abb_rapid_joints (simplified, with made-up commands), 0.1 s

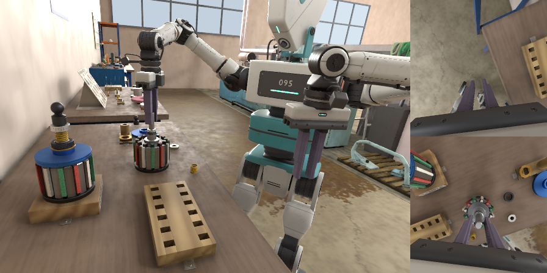R joints -29 132 25 96 -54 77 -90, 449 -373 182, 0 0 -100, -93 -36 0, 33. L joints 107 34 -96 94 -75 93 -85, 476 154 157, 0 0 -100, 59 -80 0, 22. Torso joints 342. Base. Camera 1049 208 419, -81 -48 -33, -53 85 6
T_ROB_R: MoveAbsJ [-28.6,132.0,24.8,95.8,-54.3,77.3,-89.9], v10, fine, tool0;
T_ROB_R: g_MoveTo 33.4;
T_ROB_L: MoveAbsJ [107.4,34.4,-95.9,93.7,-75.5,93.3,-84.6], v10, fine, tool0;
T_ROB_L: g_MoveTo 21.7;
Set_torso [342.2];
Set_base [0.0,0.0,0.0];

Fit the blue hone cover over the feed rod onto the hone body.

T_ROB_R: MoveAbsJ [-27.8,132.3,25.2,95.0,-53.6,78.7,-90.2], v50, fine, tool0;
Set_base [-0.1,0.0,0.0];
